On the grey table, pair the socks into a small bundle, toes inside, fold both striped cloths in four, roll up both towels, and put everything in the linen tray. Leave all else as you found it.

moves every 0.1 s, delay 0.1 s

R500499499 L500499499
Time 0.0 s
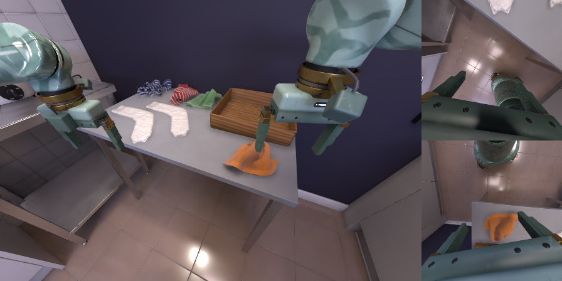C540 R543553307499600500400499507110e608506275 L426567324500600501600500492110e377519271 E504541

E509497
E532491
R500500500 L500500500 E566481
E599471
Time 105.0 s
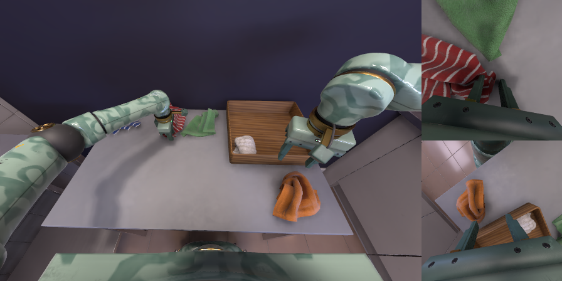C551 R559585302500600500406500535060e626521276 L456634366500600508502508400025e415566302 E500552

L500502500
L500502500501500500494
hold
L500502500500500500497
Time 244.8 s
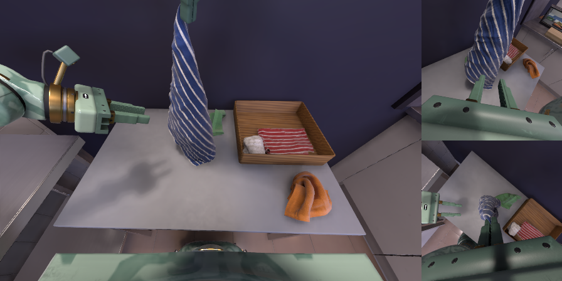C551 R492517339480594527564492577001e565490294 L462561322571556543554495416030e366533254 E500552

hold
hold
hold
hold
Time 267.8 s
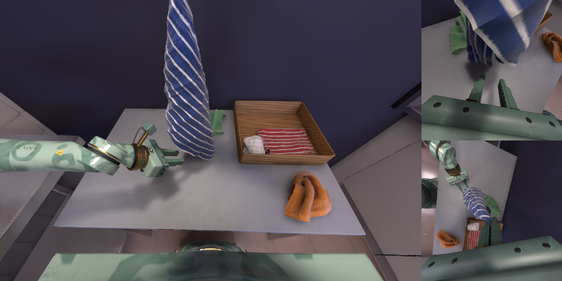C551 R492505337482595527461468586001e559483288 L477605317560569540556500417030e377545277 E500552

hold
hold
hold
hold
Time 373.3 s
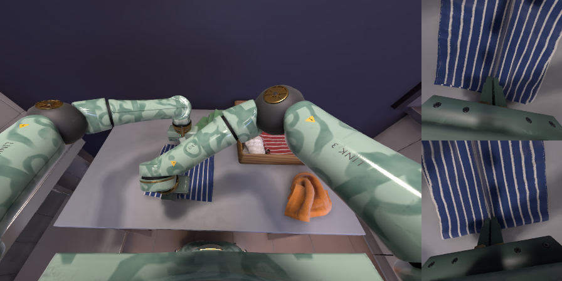C551 R472630298501599516600500494002e535545306 L477630340499599484400500507002e421555308 E500552

R500483499 L500483500
R500481500500501500500 L500481500
R500478500 L500478500500501500500
R500475500500501500500 L500474500
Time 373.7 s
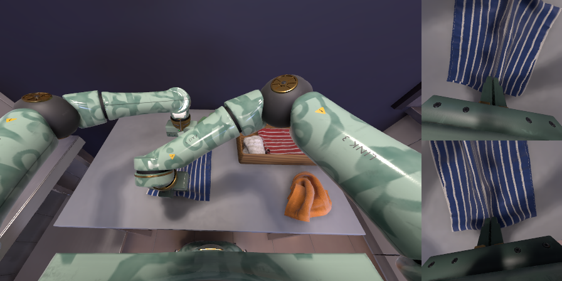C551 R472623298501599516600501493002e536541306 L477622340499599484400500507002e420550308 E500552

R500472499 L500472499
R500470500500501499500 L500470500500501500500
R500469500 L500469500
R500469500500501500500 L500468500499501500500
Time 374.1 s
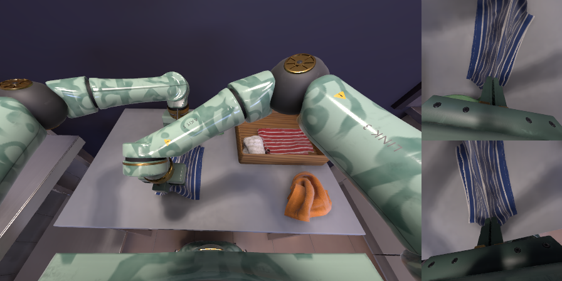C551 R472611298501599516600500492002e537533307 L476610340499599485400500508002e418544308 E500552

R500469499 L501469499499501500500
R500471500500502500500 L501471499
R500474500 L500473500500501501500
R500477500 L500476500
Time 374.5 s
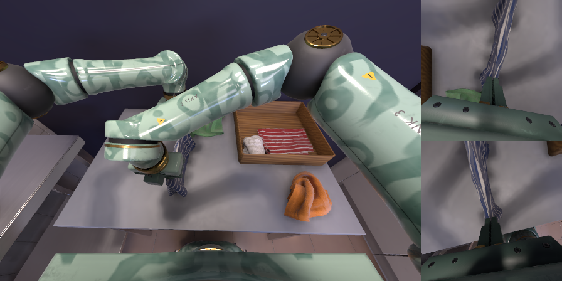C551 R472598298501599516599500490002e539525306 L477598340499599484400500510002e417536308 E500552

R500481500 L500481500500501500500
R500489499499501500500 L500489499
R500496499
hold
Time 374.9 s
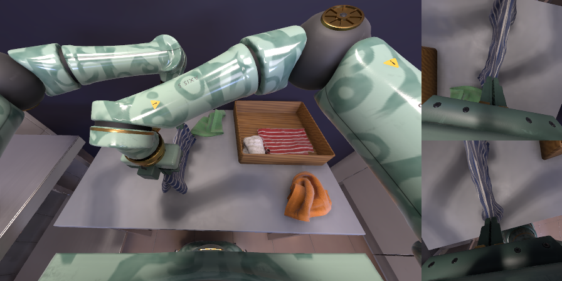C551 R472591298501599515599500489002e540520306 L476591340498599484401500511002e417531308 E500552

hold
hold
hold
hold
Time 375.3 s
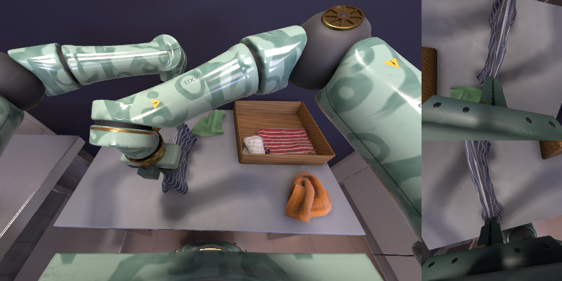C551 R472591298501599515599500489002e540520306 L476591340498599484401500511002e417531308 E500552

hold
hold
hold
hold
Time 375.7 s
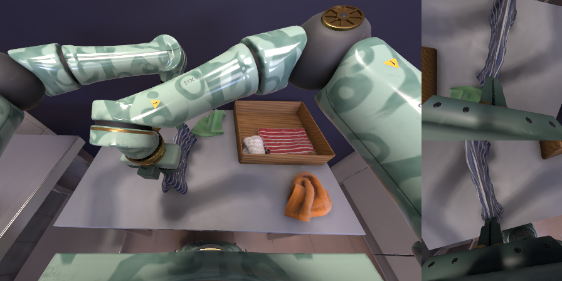C551 R472592298501599515599500489002e540520306 L476591340498599484401500511002e417531308 E500552

hold
hold
hold
R507497500500495500500 L502496499500495500500e501493500
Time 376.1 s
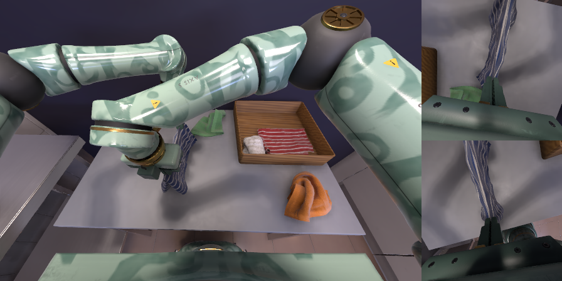C551 R472592298501599515599500489002e540520306 L476591340498599484401500511002e417531308 E500552

R514494500500489500500 L503493499500489500500
R520492500500487500500 L505492499500487500500
R522491500500487499500 L504491498500487500500
R523491500500487499500 L504491498500487500500
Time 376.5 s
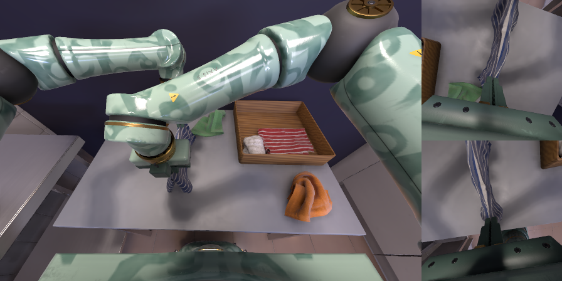C551 R478589298499599515600501504002e546518307 L478589339501599484400500496002e417528307 E500552

R525490500500487500500 L505490498500487500500
R526490500500487500500 L506490498500487500500
R527490501500487500500 L506490498500487500500
R526492501499487499500 L506491497500487500500
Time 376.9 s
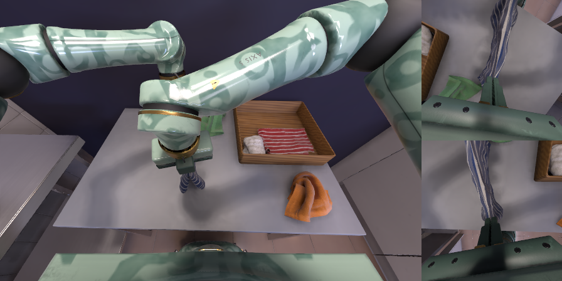C551 R489585298496599515597500523002e558514307 L480584338504599485403500477002e417525307 E500552

R526493500499487499500 L506492497500487501500
R526493500500486500500 L507493496500486500500
R527493501500485500500 L507493495500485500500
R528493502499484499500 L508493493500484500500
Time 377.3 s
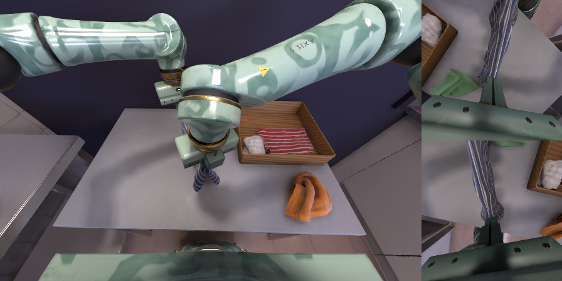C551 R500582299493599514591500542002e571512306 L483582337507599485409500458002e418521306 E500552

R529493502499484499500 L509493491500484500500
R530494502500484500500 L509493489500484500500
R530494502500484500500 L509493488500484500500
R529495502499484500500 L510495487500484501500
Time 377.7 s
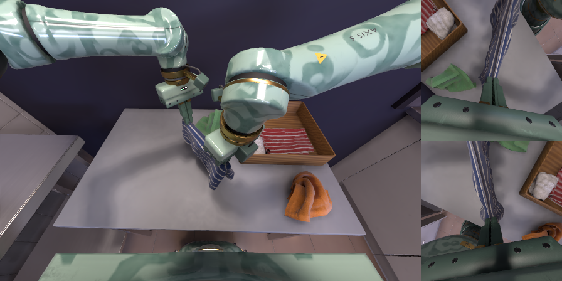C551 R512579300490599512578500563002e587511302 L486579333510599487422500438002e418517305 E500552

R528496503499484499500 L510495487501484501500e504484496
R527497504500484499500 L511497486501484500500
R525497504500484500500 L511497486500484500500
R524499504500484500500 L511499486500484500500
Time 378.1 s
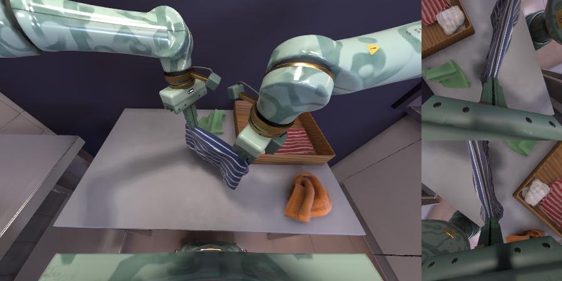C551 R524578302487599510561500579002e601511296 L491577327513599491439500421002e419512304 E500552

R524499505500484499500 L512499486500484500500
R523500507500484499500 L514499484500484500500
R523499507500484500500 L514499483500484500500
R522499508500484500500 L515499483500484500500
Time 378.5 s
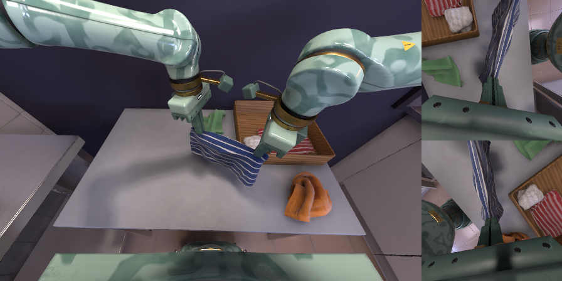C551 R534578304486599506541500591002e611513289 L496577321514599494459500409002e421508303 E500552

R521500508500484500500 L515499483500484500500
R520500508500484499500 L514500484500484500500e514483495
R518500508500484500500 L513500485500484500500
R516499507500484500500 L512499486500484500500
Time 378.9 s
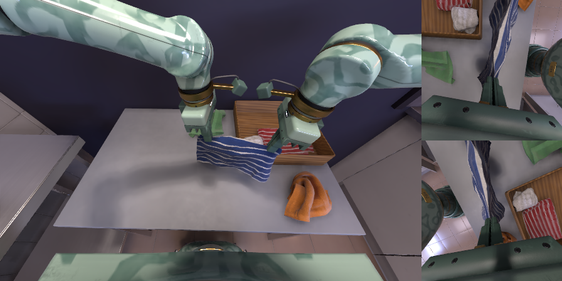C551 R543578308485599503519500598002e619515283 L502578314515599497482500402002e426502301 E500552

R513499505500485500500 L509499489500486500500
R507499502500490500500 L505499494500491500500
hold
R500500500
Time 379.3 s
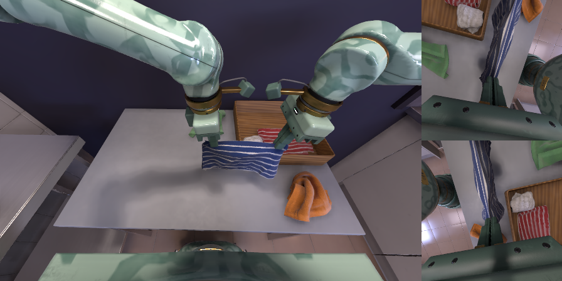C551 R548578310484599500502501600002e622517280 L506578311515599500499500400002e431497299 E500552

hold
hold
L500499499 B500499500
B500494500
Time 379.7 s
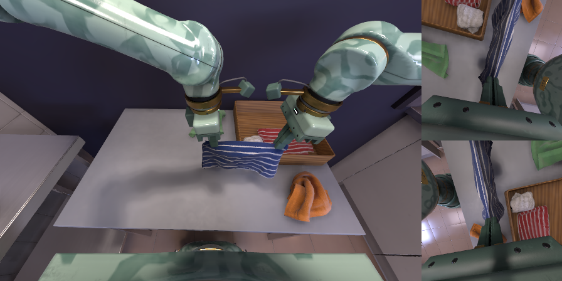C551 R548578310484599500502500600002e622517279 L506578311516599500498500400002e431497299 E500552

B500486500
B500476500
B500466500
B500458500
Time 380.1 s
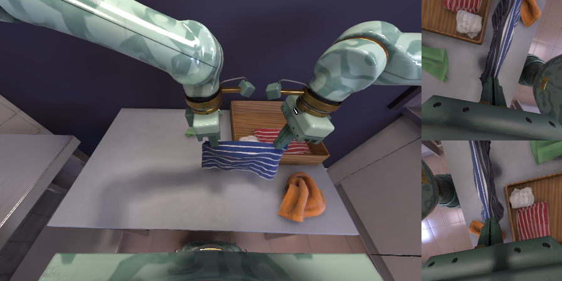C551 R548578310485599500502500600002e620517279 L506577311516599500498500400002e430497299 E500552

B500453500
B500449500
B500447500
B500446500
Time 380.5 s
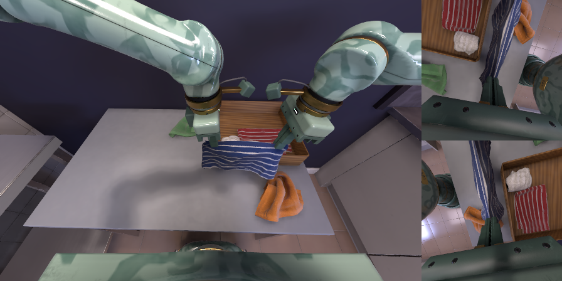C551 R548578310484599500502500600002e619517279 L506577311516599500498500400002e428497299 E500552

B500448500
B500452500
B500457500
B500464500
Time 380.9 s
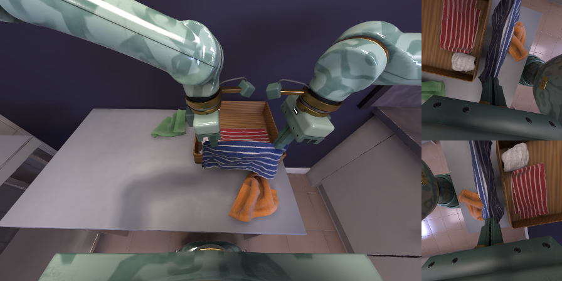C551 R548578310484599500502500600002e619517279 L506577311515599500498500400002e428497299 E500552

B500473500
B500483499
B500492499
hold
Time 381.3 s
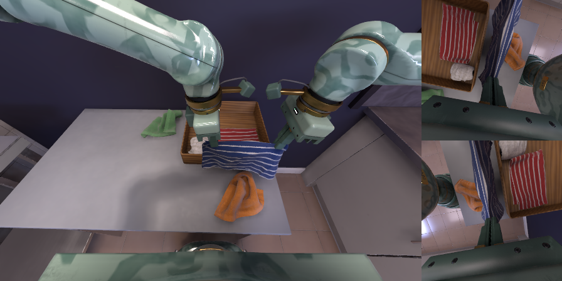C551 R548578310484599500502500600002e621517280 L506577311515599500498500400002e430497299 E500552

hold
hold
hold
R501505500 L501505500
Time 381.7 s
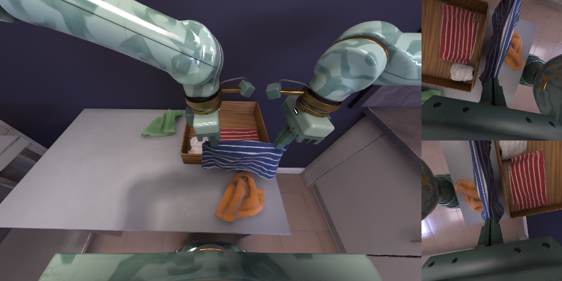C551 R548578310484599500502500600002e622517279 L506577311516599500498500400002e431497299 E500552

R501510501 L501510501
R501514501 L501515501
R502516501 L501517501
R502516502 L501517501
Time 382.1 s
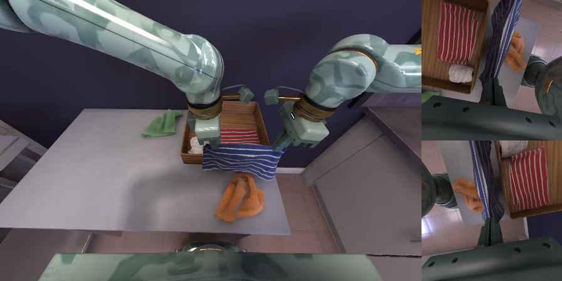C551 R548583310484599500502501600002e622518280 L506582311515599500498500400002e432499301 E500552

R501515502 L501516502
R501514503 L501515503
R501513503501499500500 L501513504
R501510506 L501510506
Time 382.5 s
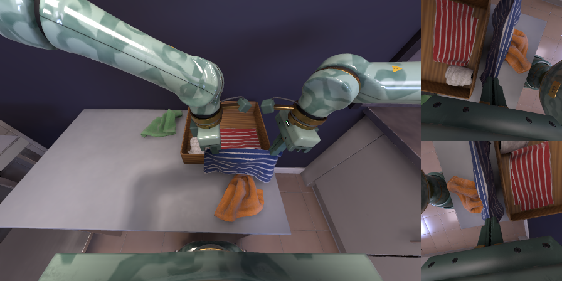C551 R549589312484599500502500600002e622522281 L507589312515599500498500400002e434503303 E500552

R501507510501500500500 L500507509501500500500
R500505514501500500500 L500506513502500500500
R500505518502500500500 L500505518
R500505521 L500504521
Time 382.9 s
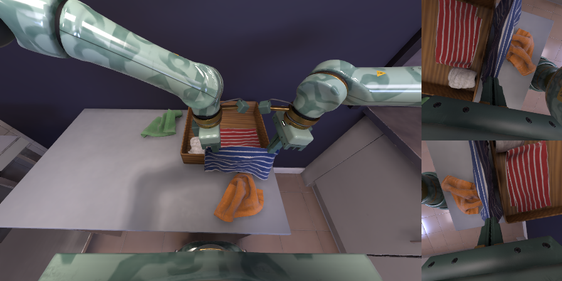C551 R549592317484599501501499600002e621523283 L507593317516599501498501400002e434506305 E500552

R500505522 L500504523502499500500
R500504522502500500500 L500505523e503507503
R501505522 L500506521502500500500e504507503
R501507521502500500500 L500507520
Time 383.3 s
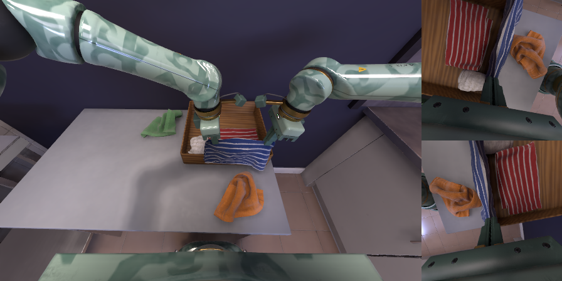C551 R549594326484599503501497600002e618524286 L507595327516599503499503400002e435510307 E500552

R501508520 L500508520
R500509519502500500500 L500509519502500500500
R500510519 L500510519502500499500
R501510519502500500500 L500511519502500499500
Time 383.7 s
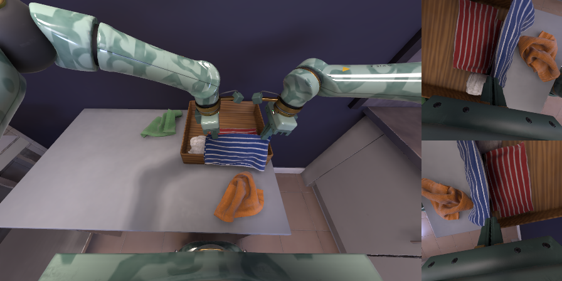C551 R549598335484599505501496600002e615526290 L508598335516599504498505400002e437515308 E500552

R501511519e491503508 L500511519
R500511518502500499500 L500511518502500500500
R500511517 L500511517502499499500
R500511515 L500511515
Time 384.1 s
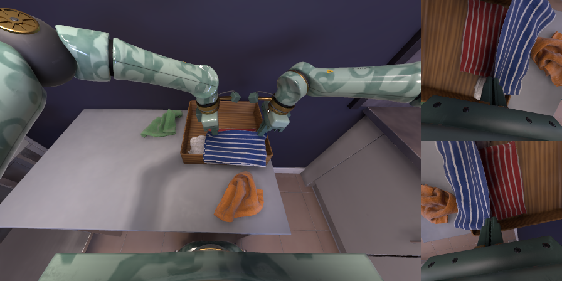C551 R550603343485599506501494600002e611528293 L508604343517598506498506400002e438521310 E500552

R501511515501500500500 L500511515501500499500
R500511514 L500511514501500499500
R500511513501500500500 L499511513501500499500
R500511513 L499511513501500499500
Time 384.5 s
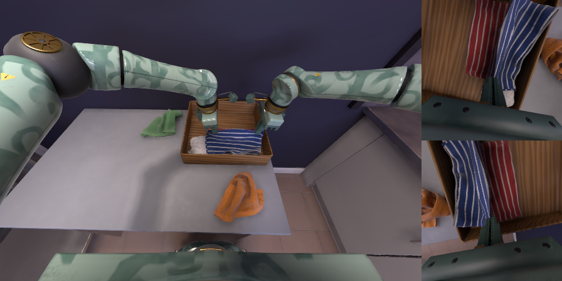C551 R550608349485599507501493600002e608532296 L508608350518598507499507400002e440527311 E500552

R500511512502500500500 L500511512501500499500
R501511512 L500511511501500499500
R501511511 L500511511502500499500
R500511511 L500512511
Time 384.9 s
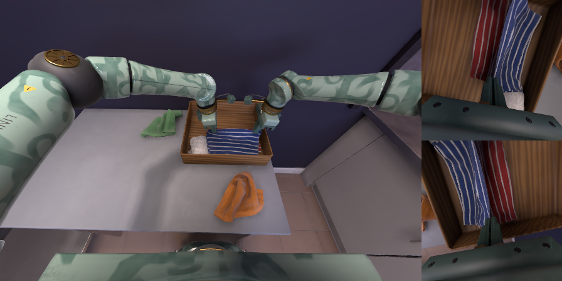C551 R550613355484598508501492600002e605535299 L508613355520598508499508400002e441533312 E500552

R500512511501500500500 L500512511e508510500
R500512511 L500512511e509511500
R500512511 L500512511e508514499
R500512511 L499512511501500500500e508514499
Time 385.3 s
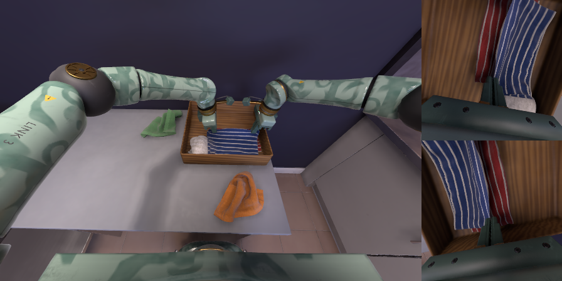C551 R550619359484598509501491600002e601539301 L508619360520598508499509400002e444538312 E500552

R500512510501499500500 L499512511e508513498
R500511509 L500512510e510512498
R500510509501500500500 L500511508501500500500
R500509508 L500509507
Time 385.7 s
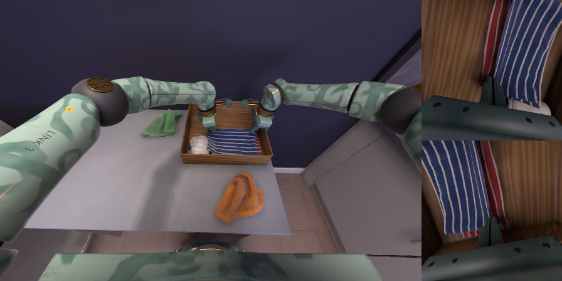C551 R550624364484598509501491600002e597543303 L508624365521597509499509400002e449545311 E500552

R500507506501500499500 L499507506
R500504503
R500501501501500500500 L500501501
hold
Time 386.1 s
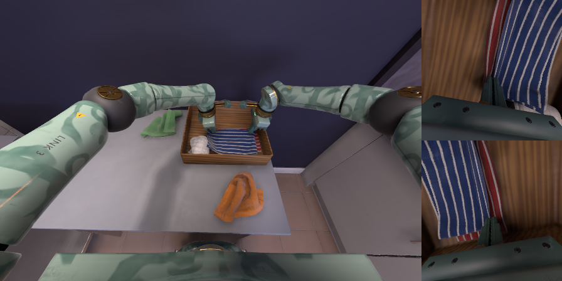C551 R550627366485598510501490599002e594545304 L508627367521597509499510401002e451548311 E500552

hold
hold
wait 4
R502496499 L502496500
R504492499 L503492499501500499500
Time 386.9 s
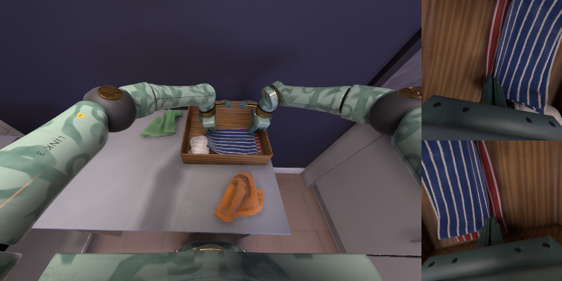C551 R550627366484598510501490599002e595546304 L508627367521597510499510401002e451548311 E500552

R505489499 L505489499
R505489499 L505489499500500499500
R505491499 L505491499
R505494500 L504494499
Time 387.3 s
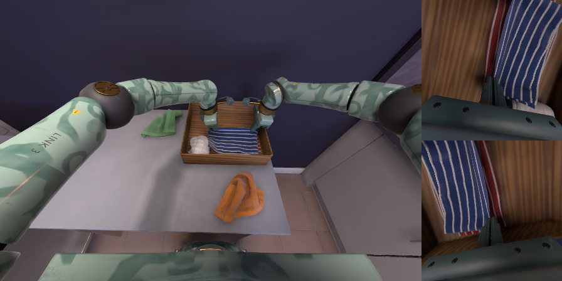C551 R552623366484598511501489599002e597543303 L510623367522597510499511401002e451546311 E500552

R504499500500500498500 L504499500500500499500
R504503501501500496500 L503503501501500499500
R503507502501500496500 L502507502
R502509503501500496500 L502510503501500499500
